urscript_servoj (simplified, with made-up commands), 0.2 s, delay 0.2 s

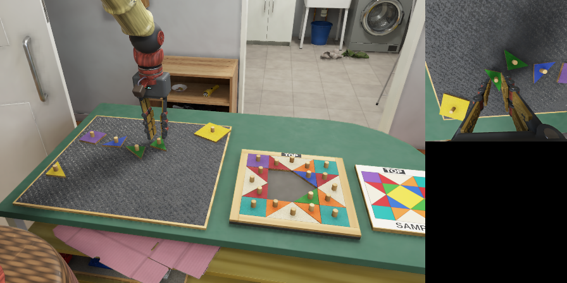R joints 5 33 31 74 0 42 -5, 683 -55 909, 0 0 -100, 0 100 0, 26. Torso joints 287. Camera -115 -404 1430, 82 19 -55, 22 -98 -1
servoj([0.0861, 0.5763, 0.5327, 1.2963, 0.0012, 0.7302, -0.0915])
rq_move(205)
set_torso([0.287])

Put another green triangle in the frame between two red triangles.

servoj([0.0878, 0.6050, 0.5429, 1.2851, 0.0019, 0.7033, -0.0938])
